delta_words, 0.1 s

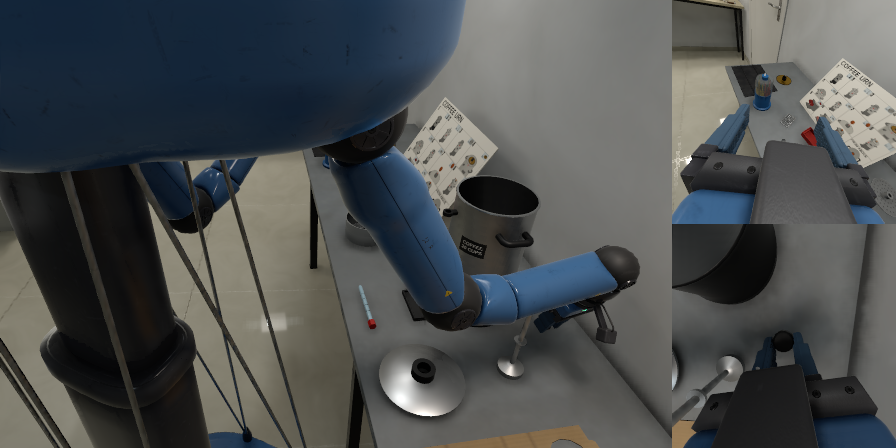R 477 698 685, -12 94 32, 93 -1 36, 27. L -41 430 1206, 39 36 85, 92 -5 -40, 94. Base. Camera 1520, 2 56 83, 100 -3 0

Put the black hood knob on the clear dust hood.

R left 2 up 28 near 35 cw 9 close 27 L right 0 B500500500
